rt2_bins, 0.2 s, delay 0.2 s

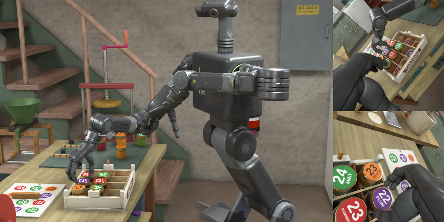R 584 -88 85, 0 0 -100, 98 22 0, 50, tips 16 12 124, 24 76 125, 6 76 125, -10 42 56, -22 42 51. L 347 149 291, 0 0 -100, -57 82 0, 96, tips 15 12 123, 21 -106 124, 4 -106 125, -13 -107 122, -28 -104 102. Base. Camera 1010 1564 740, -42 -88 -23, -90 44 -2

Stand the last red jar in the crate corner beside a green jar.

0 114 99 154 128 128 132 82 128 129 128 128 128 128 128 128 128 128 129 131 128 128 130 128 128 128 128 128 128 0 128 128 128 128 128 128 128 128 128 128 128 128 128 128 128 128 128 128
